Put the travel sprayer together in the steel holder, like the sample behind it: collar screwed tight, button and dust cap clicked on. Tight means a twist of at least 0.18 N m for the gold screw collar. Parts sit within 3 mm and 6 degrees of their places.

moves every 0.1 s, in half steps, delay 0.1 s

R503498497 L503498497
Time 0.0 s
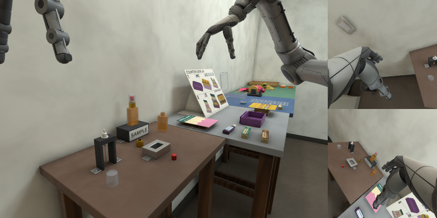C514 R551490429500600500402500520104t509490633i525612635m507613635r489613631e638502434 L456496313500600500598500480104t509510633i525388635m506387635r489387631e494474223

Ri499500500m500498500
Ri497500500m499479498r500489501
Ri494500500m498453484r499455493
Ri493500499m500442458r499437468
Rm501459454r500447443
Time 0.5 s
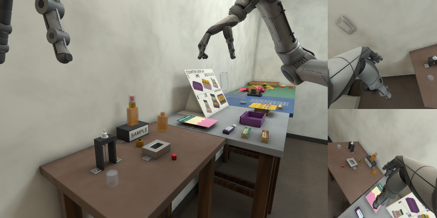C514 R551490429500600500402500520082t509490633i519612635m505564617r488567622e638502434 L456496313500600500598500480104t509510633i525388635m506387635r489387631e494474224

Rm502483467r501476450
Rr501495477
Rm500499493r501499493
Rr500500497
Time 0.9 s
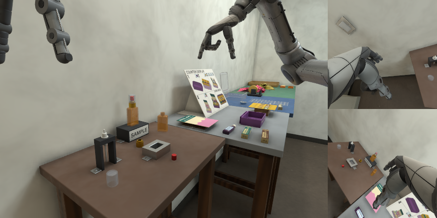C514 R551490429500600500402500520074t509490633i517612634m507547583r489543575e638502434 L456495313500600500598500480104t509510633i525388635m506387635r489387631e494474224

Rm500500497
Rt500502501i499498501
R492508500500494500500t501506501i500491502 L500498494
R474526505503484500500t502509501i500487502 L496496490
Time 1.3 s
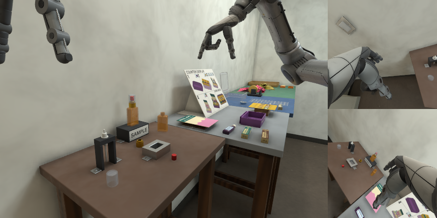C514 R551491429500600500402500518071t509492633i516609635m507547581r489543572e638502434 L456495313500600500598500480104t509510633i525388635m506387635r489387631e494474223

R456546508503472500500t502510500i500487500 L495496486
R444560510504460502500t501507500i500490499 L495496483
R439566513504450502500i500491500 L495496483
R437568514507442502500t501502499i500491500 L494494481
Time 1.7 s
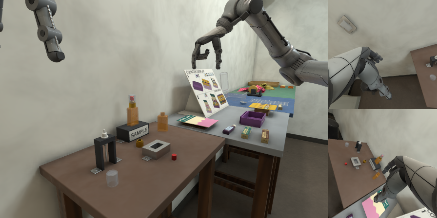C514 R539503432501600502400501491052t511502634i516593635m507547581r489543572e635502434 L455495310500600500598500480104t509510633i525388635m506387635r489387631e494474221

R434570514507438505500t501506500i500494500 L492492480
R434570511505434506500t502509500i500496500 L492494477
R439566513505436506500t502510500i500496500 L492494477
R444560516505442506500t502510500 L492494480
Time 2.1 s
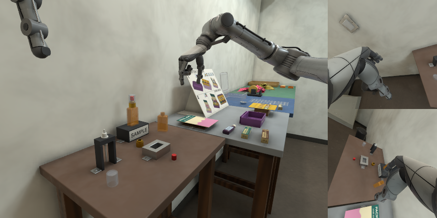C514 R525518436498600506416501446040t512511634i517586636m507547581r489543572e627495435 L453494306500600500598500480104t509510633i525388635m506387635r489387631e495474218

R447556516504446507500t500503500i500494500m500500499 L492494480
R444560516504444507500t500497500i499500500m500500499 L494496481
R437568514504442507500t500499500i500501500m501500500 L494496481
R434568511504446504500t500502500i500502500m500500501 L494496481
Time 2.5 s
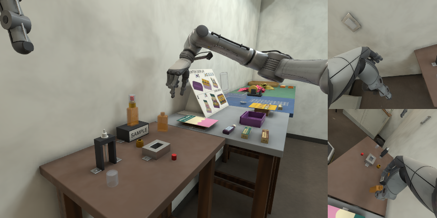C514 R513532440491599506444499417037t512512634i516584635m507547580r489543572e608506436 L451493303500600500598500480104t509510633i525388635m506387635r489387631e495475215

R439562510504454504500 L494494481
R452548506504466504500t500503500i500497500 L497494481
R467534506503478503500t500513498i501486498m500500497r500501498 L499494487
R486514502t500501500i500501500m500500499r500501500 L502496493
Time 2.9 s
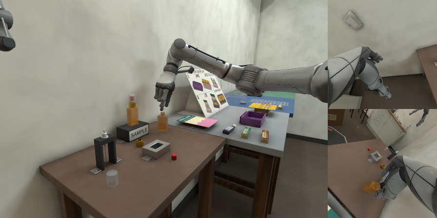C514 R501544442487599504469499405029t513518634i517580635m507547580r489543571e590515433 L449493300500600500598500480104t509510633i525388635m506387635r489387631e495475213

R497502500503498500500t500499500
Ri499508501m500500502
Rm500500501
R503498497
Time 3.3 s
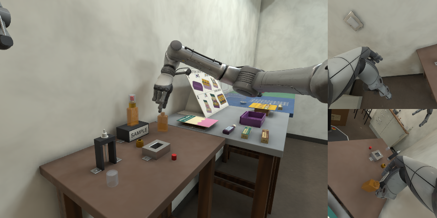C514 R501544442487599505470500405032t513518634i516584636m507547580r489544571e588515433 L449493300500600500598500480104t509510633i525388635m506387635r489387631e495475213

hold
L504498496
L503496494
hold
hold
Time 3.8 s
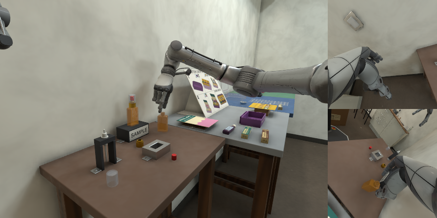C514 R501544442487599505470500405032t513518634i516584636m507547580r489544571e589515433 L449492299500600500598500480104t509510633i525388635m506387635r489387631e495475213

hold
R501508499500496500500t500503500i500497500
R503522500500490500500t501505500i500494500
R504532499500486500500
R504536499500486500500t500504500i500494500
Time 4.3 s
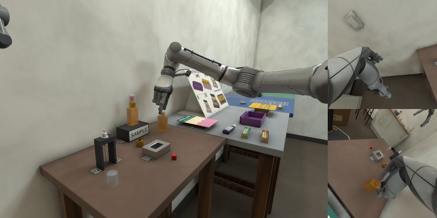C514 R501548443487599504474500403027t514521634i516580636m507547580r489544571e587517432 L449492299500600500598500480104t509510633i525388635m506387635r489387631e495475213

R501534499500490500500t500503500i500494500
R500528497t500503500i500494500
R503516497t501503500i500494500 L503498497
R503506497t501504500i500494500
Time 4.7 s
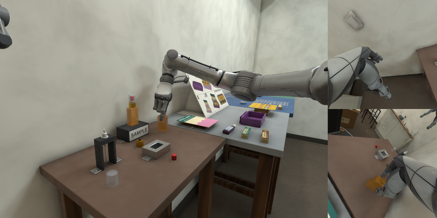C514 R501555443487599503480500402020t514525634i516574636m507547580r489544571e586520432 L449492299500600500598500480104t509510633i525388635m506387635r489387631e495475213

Ri500494499
Rt501504500i501493499
Rt501504500i501494500
Rt500502500i500498500
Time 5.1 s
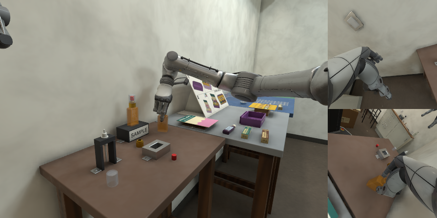C514 R501555443487599503480500402013t515528634i517568635m507547580r489544571e586520432 L449492299500600500598500480104t509510633i525388635m506387635r489387631e495475213

Rt501508498i501492497m500500498r500500498
Rt501515496i502486495m500500496r500500497
Rt501517495i502485494
Rt501518495i502484494m500500497r500500497
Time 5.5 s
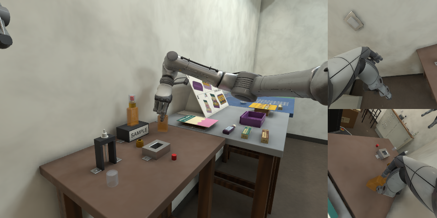C514 R501556443487599503480500402012t515529634i517566635m507547577r489544569e586520432 L449492299500600500598500480104t509510633i525388635m506387635r489387631e495475213

R502498496t502517496m500500497r500500497
Rt502517496i503484495m500500497r500500497
R502488493500506500500t502517496m500500497r500501497
R500472489500514500500t502517495m500500497r500501497
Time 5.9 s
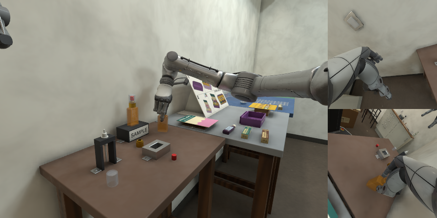C514 R501555442487599503479500402011t515530634i517566635m507547574r489544566e587520432 L449492299500600500598500480104t509510633i525388635m506387635r489387631e495475213

R500464470501528501500t501517495m500500497r500501497
R497470446501550501500t501517495i502483494m500500497r500501497
R496478430499564501500t501516495m500500497r500501497e570494514
R494482429499570501500t501516495m500501497r500501498e566482513
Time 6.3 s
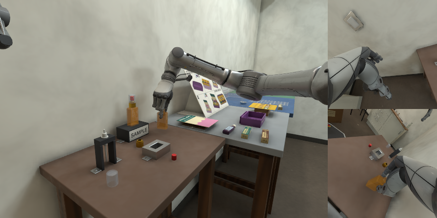C514 R500550435488599507453501412011t515530634i517566635m507547570r489546562e598518434 L449492299500600500598500480104t509510633i525388635m506387635r489387631e495475213

R496484433499570501500t501517495e555478509
R496488436499570501500t502517495e541482506
R494488437498570504500t502517496e524492502
R493486439498568504500t502517496
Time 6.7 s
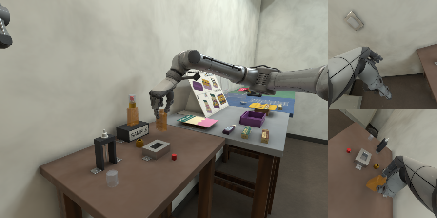C514 R499547422494599512416502446012t515530634i517566635m507548568r489546560e608514436 L449492299500600500598500480104t509510633i525388635m506387635r489387631e495475213

R494486440500568503500t502517495
R494488440500570503500t502517495
R493488439500570503500t502517495
R493486436500570500500t502517495
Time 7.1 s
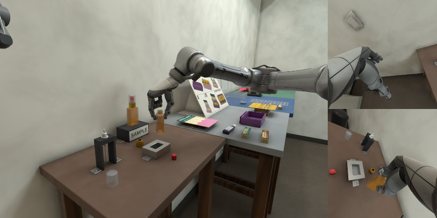C514 R497545410499599513400500495012t515530634i517566635m507548568r489546560e602516435 L449492299500600500598500480104t509510633i525388635m506387635r489387631e495475213

R493486433500570500500t502517495
R492484429500570500500t502516495
R493494433501560499500t502516495e394512467
R495514450501544499500t502517495e426494476
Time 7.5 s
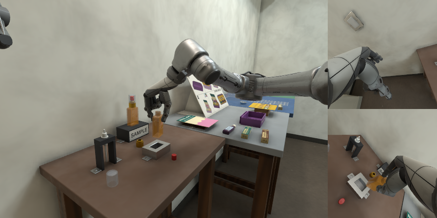C514 R495543394506599511412500548012t515530634i517566635m507548568r489546560e581521430 L449492299500600500598500480104t509510633i525388635m506387635r489387631e495474213

R500522470501526499500t502517496e461494487
Rt502517496e479498492 L504498499
Rt502517496
R501498499t502517495
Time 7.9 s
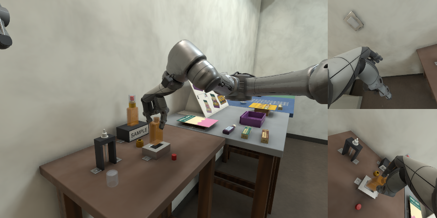C514 R495546391507599511419499558012t515530634i517566635m507548568r489546560e576520428 L449492299500600500598500480104t509510633i525388635m506387635r489387631e495475213

Rt502517495
Rt502517495
Rt502516495
Rt502516495
Rt502517495
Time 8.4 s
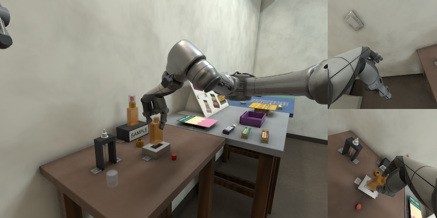C514 R495546391507599511418500558012t515530634i517566635m507548568r489546560e576520428 L449492299500600500598500480104t509510633i525388635m506387635r489387631e495475213

R503496497t502517496
Rt502517496
Rt502517496
Rt502517495
